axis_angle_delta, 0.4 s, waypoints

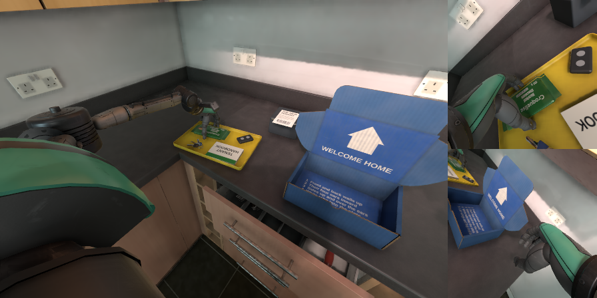R 505 -231 177, 20 16 -97, 78 57 26, 30, tips 15 25 124, 21 69 125, 4 70 126, -13 70 121, -28 72 110. L 558 516 19, -1 0 -100, -98 -18 1, 84, tips 15 3 125, 23 -97 125, 6 -96 125, -10 -40 66, -22 -39 60. Base. Head 38 37. Camera 97 54 458, 58 50 -65, 62 -78 -4

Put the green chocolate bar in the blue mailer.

right position: 0.0 0.0 0.0; thumb: 0.0 0.0 0.0; index: 0.0 0.0 -0.1; middle: 0.0 0.0 0.0; ring: 0.0 0.0 0.0
left position: 0.0 0.0 -0.2; rotation: -0.19 0.97 -0.16 0.4; gripper: 7.5; thumb: 0.0 -0.4 0.0; index: 0.1 0.7 0.0; middle: 0.1 0.5 0.0; ring: 0.0 0.0 0.0; little: 0.0 0.0 0.1
base: 0.0 0.0 0.0
